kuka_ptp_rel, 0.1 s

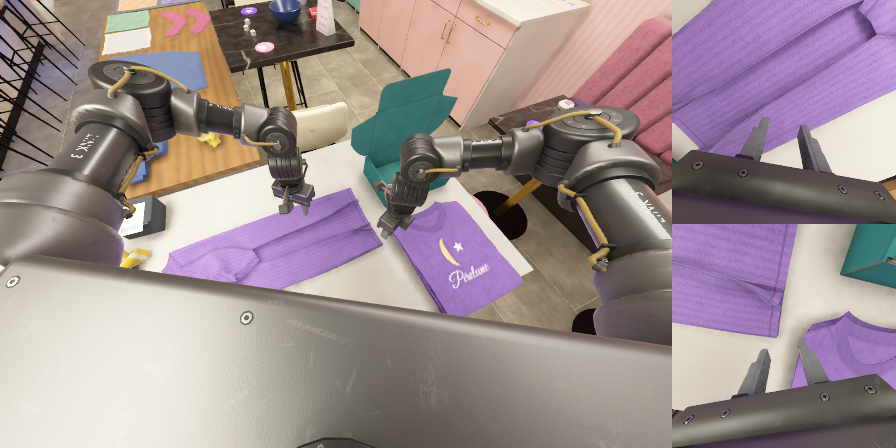R joints 81 15 -109 104 -71 -13 -58, 442 -112 91, 0 0 -100, 83 -56 0, 40. L joints 84 24 -110 102 -69 -10 -25, 473 180 99, 0 1 -100, 20 98 0, 40. Torso joints 815. Base. Head 8 62. Camera 114 9 712, 46 6 -88, 14 -99 0

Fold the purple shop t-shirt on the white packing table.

R: PTP_REL {A1 0.24, A2 -0.63, A3 -1.10, A4 -0.58, A5 1.07, A6 0.46, A7 2.54}
L: PTP_REL {A1 -0.51, A2 -1.88, A3 0.49, A4 -3.80, A5 -0.05, A6 0.83, A7 2.15}
SET_torso({t1 1.5})
